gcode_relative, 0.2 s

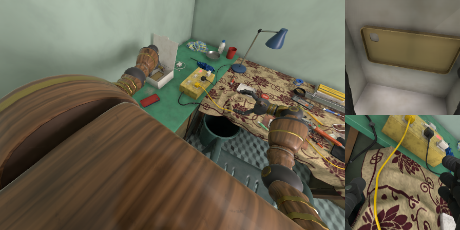R 704 2 852, 10 91 -40, 76 19 62, 99, tips 0 -59 145, 23 57 146, 0 57 147, -23 57 147. L 652 669 764, 18 23 -96, -98 5 -18, 126, tips 0 82 139, 23 -83 144, 0 -83 144, -23 -83 144. Camera 104 43 1403, 41 33 -85, 63 -78 0

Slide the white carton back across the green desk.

T1 G91 G1 X0.1 Y-0.9 Z-0.2 A0.0 B0.0 C0.0 S99.1
T2 G91 G1 X1.4 Y-0.3 Z0.0
